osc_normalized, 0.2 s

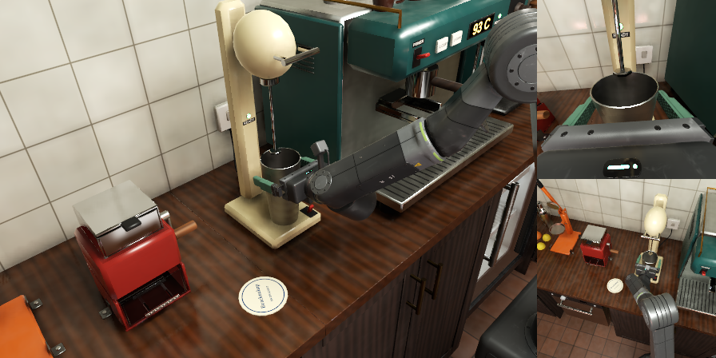R 269 -604 162, 0 -98 -17, -100 0 0, 110. Camera 790 54 718, -49 -66 -57, -77 64 -8

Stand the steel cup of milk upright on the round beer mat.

[0.000, 0.000, -0.004, 0.000, 0.000, 0.000, -0.31]
